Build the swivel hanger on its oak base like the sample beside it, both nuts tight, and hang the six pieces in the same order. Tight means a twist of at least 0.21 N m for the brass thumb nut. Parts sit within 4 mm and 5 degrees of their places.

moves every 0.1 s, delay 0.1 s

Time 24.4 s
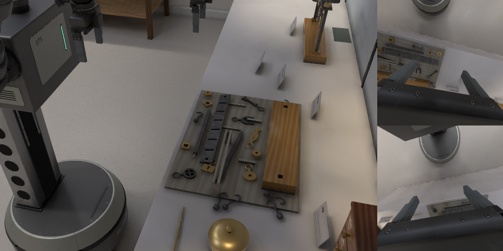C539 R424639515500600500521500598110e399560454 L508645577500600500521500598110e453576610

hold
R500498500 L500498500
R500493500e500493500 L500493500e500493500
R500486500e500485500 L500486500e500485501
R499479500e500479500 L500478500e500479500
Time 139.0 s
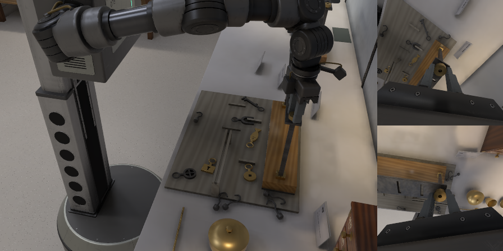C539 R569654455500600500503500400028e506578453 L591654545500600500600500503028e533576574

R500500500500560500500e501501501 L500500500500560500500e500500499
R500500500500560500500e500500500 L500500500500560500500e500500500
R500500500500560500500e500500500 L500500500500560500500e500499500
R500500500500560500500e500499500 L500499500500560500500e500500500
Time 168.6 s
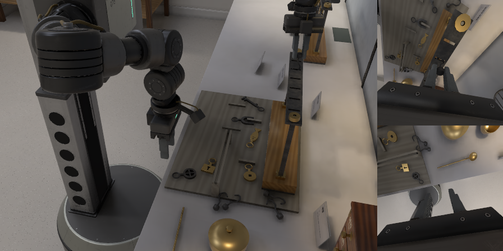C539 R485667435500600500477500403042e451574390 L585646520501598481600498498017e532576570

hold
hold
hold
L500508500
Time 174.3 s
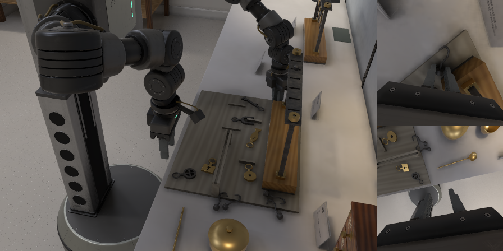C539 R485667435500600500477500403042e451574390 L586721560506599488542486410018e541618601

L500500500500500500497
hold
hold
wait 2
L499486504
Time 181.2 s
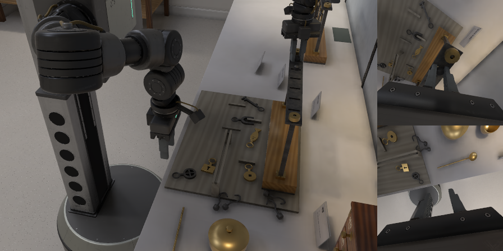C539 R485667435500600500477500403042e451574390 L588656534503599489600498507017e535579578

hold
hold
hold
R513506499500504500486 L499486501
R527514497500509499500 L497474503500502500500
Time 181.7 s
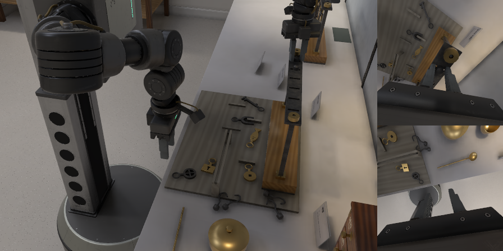C539 R485667435500600500477500403042e451574390 L588656534503599489600498507024e535579578

R544522496500514498500 L490472511501509499500
R554527494500518497500 L479484522502518499500
R561530495500520497500e538526513 L467497535502528498500
R562531495500521497500e538526516 L459509545502535498500
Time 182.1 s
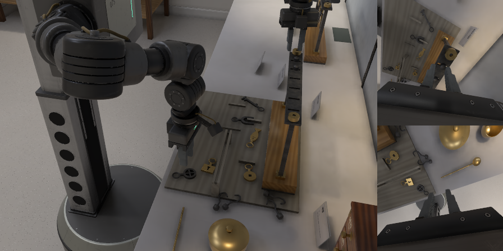C539 R501675433502600500460501408028e461579393 L584647538503599490600497495024e534571585

R562531495500521497500 L454515549503538498500
R562531494501521496500 L452517549503540498500e490489560
R561531494501521496500 L452516547503540498500
R561531493501521496500 L452516547503540499500
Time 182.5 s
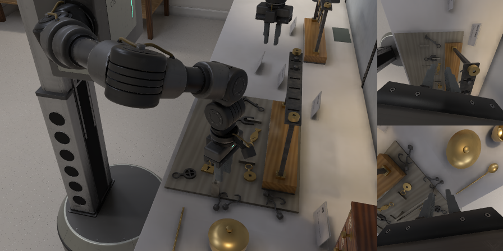C539 R525687431505600500436503423028e477589400 L567652557502600493585494447024e532566611

R562531494501521496500 L452517548503539499500
R561530494501521496500 L453518550503539499500
R558532495501519497500 L452517550503540500500e485511547
R551532496501517497500 L453517549504540500500e485516547
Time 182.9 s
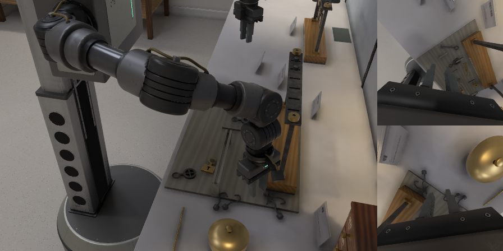C539 R549700428509600500417507445028e491602412 L548658575502600495545495411024e526565632

R533530498501511498500 L455516546503538500500e483515543
R517525498500505498500 L458515543503535501500e481511540
R505515498 L468510532502527501500
R501506499 L478506521502518501500
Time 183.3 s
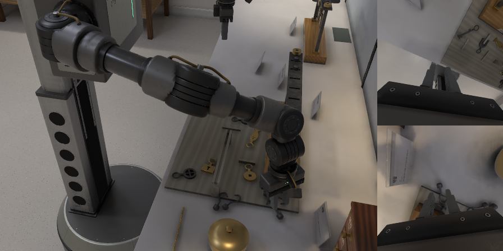C539 R564712427510599500409509459028e501614427 L531665594501600499493499400024e519570650

L489503510
hold
L501501500500500500500
hold
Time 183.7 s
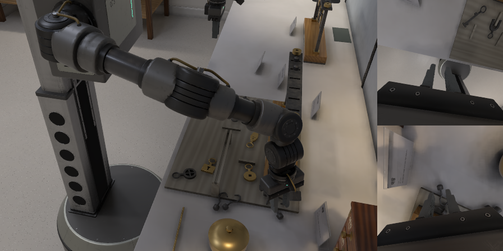C539 R564713426511599499409510459028e501616427 L525667600500600500477500403024e516572655

hold
hold
R501508500
R501516500
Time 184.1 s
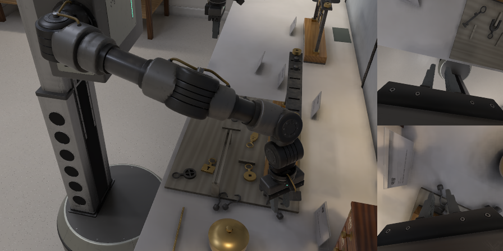C539 R564713426512599499409510459028e501616427 L525667600500600500477500403024e516572655

R501521501
R502518500
R501515500
R501510500
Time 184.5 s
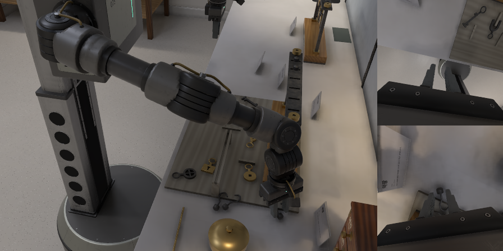C539 R565720426511599499409510459028e502621431 L525667600500600500477500403024e516572655

R500505500
hold
R500500500
R500500500500499499497
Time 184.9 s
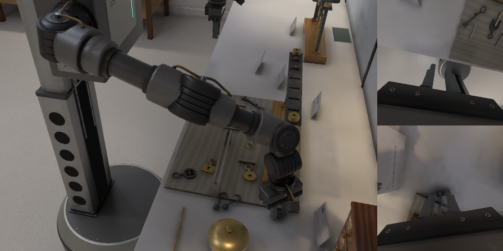C539 R565723426511599499409510459028e502624432 L525667600500600500477500403024e516572655

hold
R500500500500500500500
hold
R500500500500500500497
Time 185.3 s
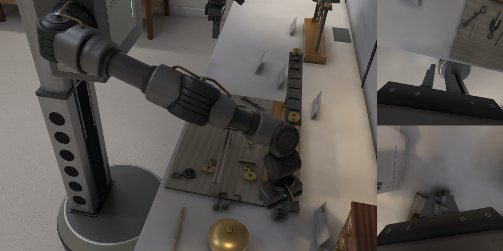C539 R565723426512599499410511458025e502624432 L525667600500600500477500403024e516572655

hold
R500500500500500500497
hold
R499500500500500500497
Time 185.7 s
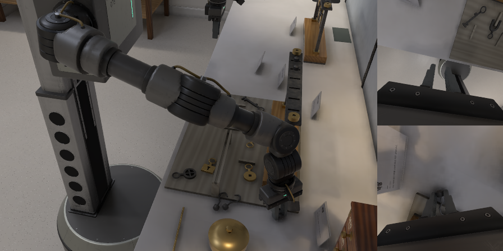C539 R565723426512599499410511458019e502624432 L525667600500600500477500403024e516572655

hold
hold
hold
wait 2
R500485500500501500500
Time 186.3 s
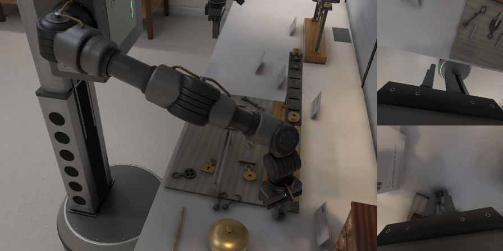C539 R565723427512599499410511458017e502624432 L525667600500600500477500403024e516572655

R497469502500505501500
R490458508502517501500 L499499500
R479456516503530502500e487468472
R471453522505542503500e484470470
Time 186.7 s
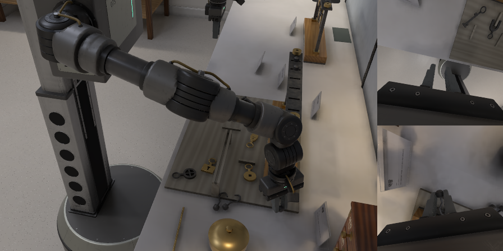C539 R564713428511599499406510467017e500616426 L525667600500600500477500403024e516572655

R467451526505550503500e483474474
R465452527505553504500e485478479
R466452528504553504500e489471486
R472454534504552504500e497461500
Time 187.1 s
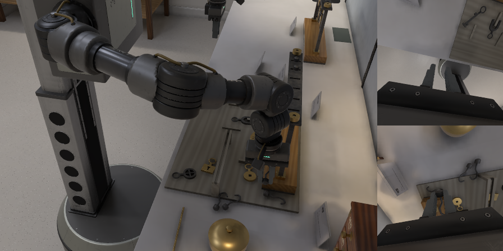C539 R551694437508600499405508531017e493605415 L525667600500600500477500403024e516572655

R481455543503550504500e506453516
R497461552502542504500e517454536
R512469558501533504500e524460552
R524477561501525503500e527473561
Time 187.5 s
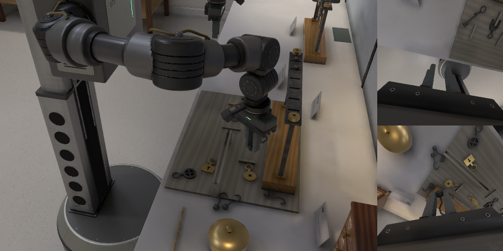C539 R544676453503600500445502583017e495589420 L525667600500600500477500403024e516572655

R530481560501519502500e526487563
R531484553501515501500e522494561
R530484544500512501500e515491560
R528483525500507500500e509491549
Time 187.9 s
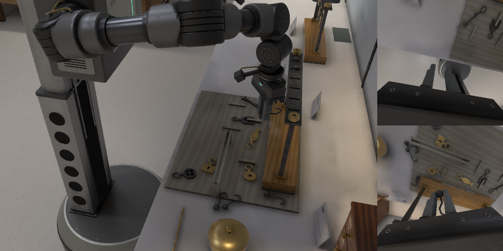C539 R555668477500600500471500596017e505581445 L525667600500600500477500403024e516572655

R525480508
R516478499
R508476498
R504477498
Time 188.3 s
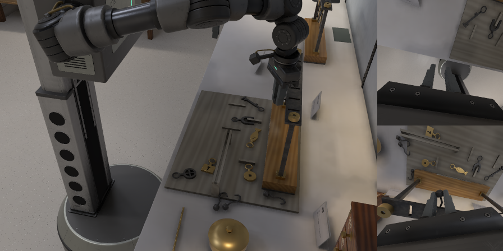C539 R565660483500600500478500597017e508578460 L525667600500600500477500403024e516572655

R506477498
R511480497500501500500
R516482496
R516481496
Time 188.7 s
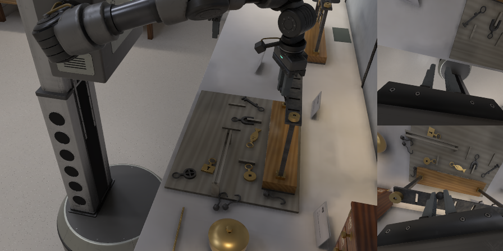C539 R567652482500600500478500597018e507574465 L525667600500600500477500403024e516572655

R513479498500499500500
R507479502501495499500
R503482508503490498500
R500489519507477496500
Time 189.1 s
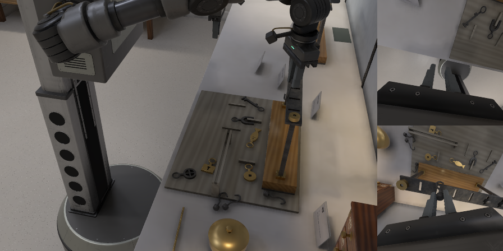C539 R573644481500600501476499597017e507575476 L525667600500600500477500403024e516572655

R500495531511464494500
R500498539513456491500
R500499541513454488500
R500499540513455486500 L500500500
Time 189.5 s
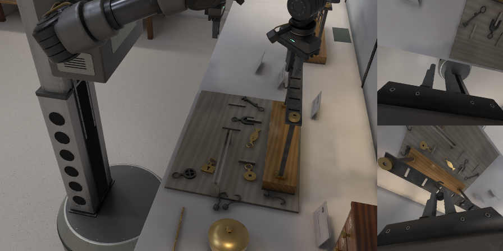C539 R573641492504599515437491577017e506570470 L525667600500600500477500403024e516572655

R500498538512459485500
R500500528509469488500
R500501518506481492500
R500501508503491496500
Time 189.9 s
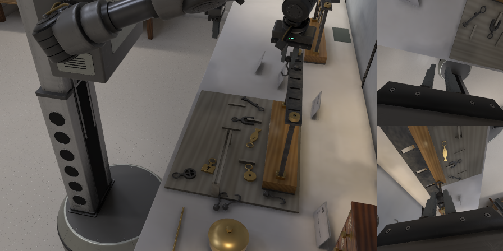C539 R573640507509594533405498531017e505569461 L525667600500600500477500403024e516572655

hold
R500500500
hold
hold
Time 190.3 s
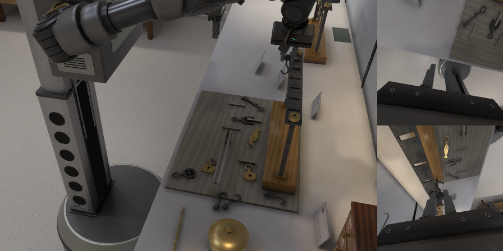C539 R573641509509593536403501523017e505570460 L525667600500600500477500403024e516572655

R506499499497493500500
R512498498494486499500
R517498499493485499500
R517499498495488499500
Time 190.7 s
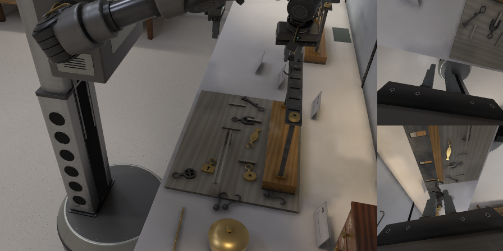C539 R576640508506594533401502511017e506570467 L525667600500600500477500403024e516572655

R515501497497493500500
R511503496
R506507497
R502509499
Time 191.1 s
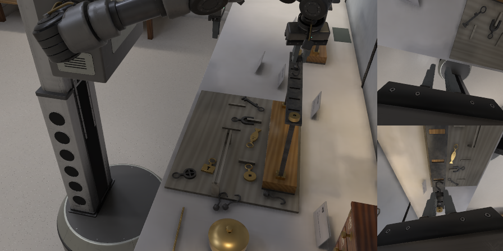C539 R582641507503596529400502502017e508576479 L525667600500600500477500403024e516572655

R500509500
R500508500500500499500
R500505500
R500502500
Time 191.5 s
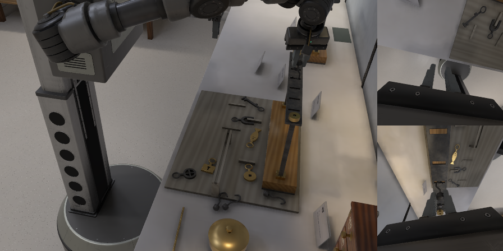C539 R582645507504596529400503502017e509578479 L525667600500600500477500403024e516572655

hold
hold
R500507500
R500515500
R499521499
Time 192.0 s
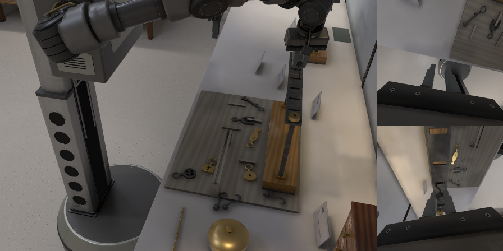C539 R582646507504596529400503502017e509579478 L525667600500600500477500403024e516572655

R499520499
R499516499
R499510500
R499505501
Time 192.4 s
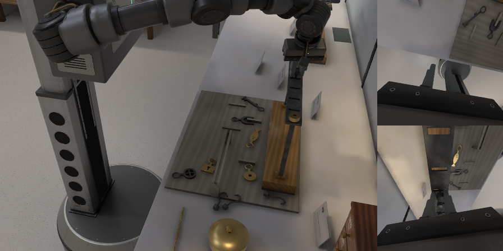C539 R582654507504596529400503503017e510582477 L525667600500600500477500403024e516572655

R500502501500500500507
hold
R500500500
hold
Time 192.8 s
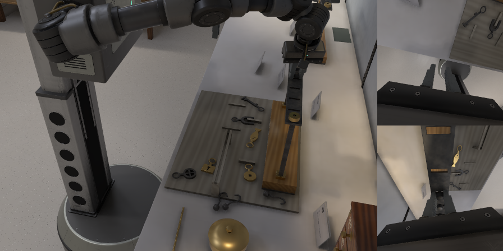C539 R582655507504596529400503503018e510583477 L525667600500600500477500403024e516572655

hold
hold
hold
R498485500e497488499
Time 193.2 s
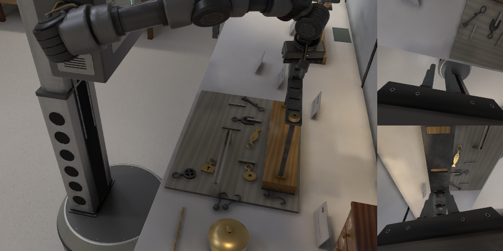C539 R582655507504595529400503502024e510583477 L525667600500600500477500403024e516572655

R493473500500501500500e494477495
R477472499499502501500e489464477
R459485498499503502540e486464458
R445501493498505501540e484471441
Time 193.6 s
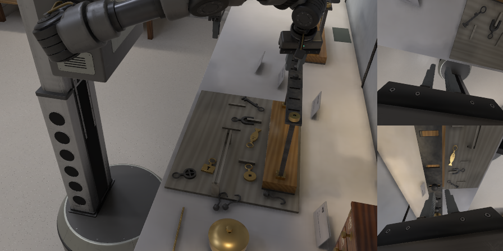C539 R576647507504596528400503504024e508575473 L525667600500600500477500403024e516572655

R441515486498506501540e484485436
R450530473498507502540e488501441
R465540461498508502529e492513450
R477547452497509503500
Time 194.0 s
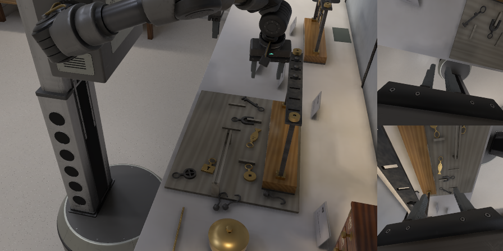C539 R555654500505597525401502513064e502568450 L525667600500600500477500403024e516572655

R483548449497509503500
R486547447497509502500
R485547447497509501500
R485547448497509501500
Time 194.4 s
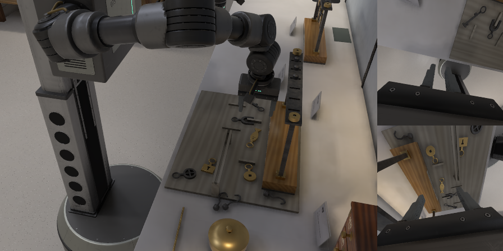C539 R548673480505598521403500525078e499577433 L525667600500600500477500403024e516572655

R486547448497509502500
R490546448497509502500
R497545447497509501500e489538473
R515539451497508500500e497539487
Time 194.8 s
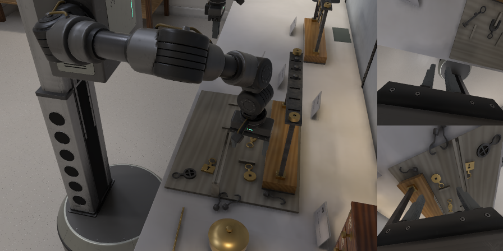C539 R544692459505598517407499537078e495589420 L525667600500600500477500403024e516572655

R533532455498508500500
R547524465498506500500
R548520474498505500500
R535520488498503500500
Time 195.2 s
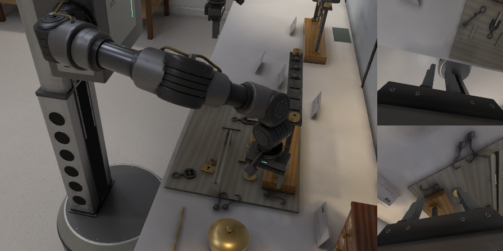C539 R557705442506599514411499546078e497603420 L525667600500600500477500403024e516572655

R517521497
R506514501
hold
hold
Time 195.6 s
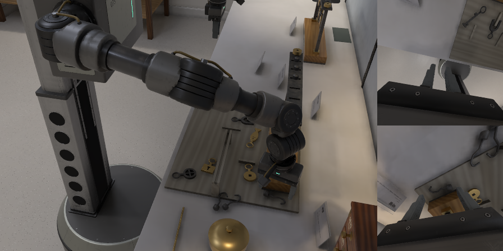C539 R563711440506599512412499548078e503612430 L525667600500600500477500403024e516572655

hold
R501500501
hold
R500504501
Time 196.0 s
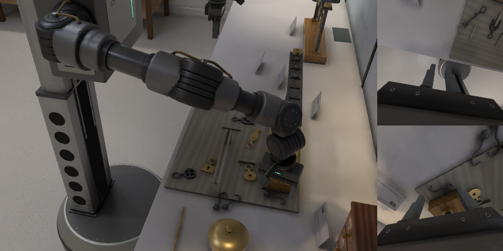C539 R564711440507599512412500548078e503612431 L525667600500600500477500403024e516572655

R500511502500499500500
R500518503
R501520503500499499500
R501517502500499499500
